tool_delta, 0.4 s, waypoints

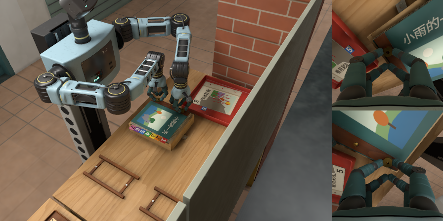R -81 957 1038, -1 100 0, -100 -1 5, 15, tips 18 -15 130, 19 16 131, -19 7 128, -19 -5 128. L 27 957 959, 0 100 0, -91 0 -41, 15, tips 19 16 131, 19 -15 131, -19 -5 128, -19 7 128. Base. Camera 1048, -3 71 70, 100 5 0

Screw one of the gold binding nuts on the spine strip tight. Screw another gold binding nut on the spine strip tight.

R509484500500500622485t501509496i499483493m500494497r500507496 L511484500500501623485t500491496i500517493m500508496r500492496 B501499500
